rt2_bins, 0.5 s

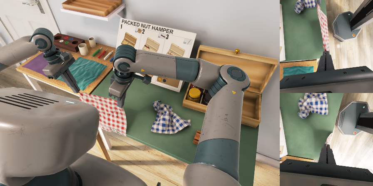R 445 101 960, 1 21 -98, -100 7 1, 2. L 459 334 962, -3 -22 -98, -100 7 1, 2. Base. Camera 28 -169 1569, 61 26 -75, 33 -94 -5

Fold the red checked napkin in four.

0 204 123 123 128 128 128 255 204 123 124 128 128 128 255 128 128 128
